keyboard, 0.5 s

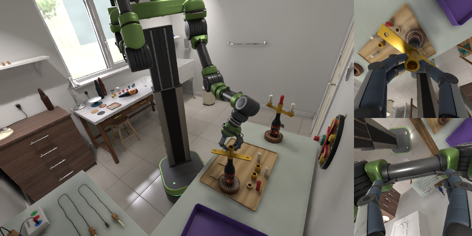R -241 34 902, 0 100 0, 28 0 -96, 126, tips 0 -75 146, 12 74 147, -12 74 147. L 192 595 617, 3 100 3, -99 4 -16, 22, tips 0 20 145, 12 -19 146, -12 -19 146. Base. Camera 1662, -7 53 85, 99 13 0

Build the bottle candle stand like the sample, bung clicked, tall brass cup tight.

L> e23 x15 thumb 0 -1 0 index 0 1 -1 middle 0 1 0
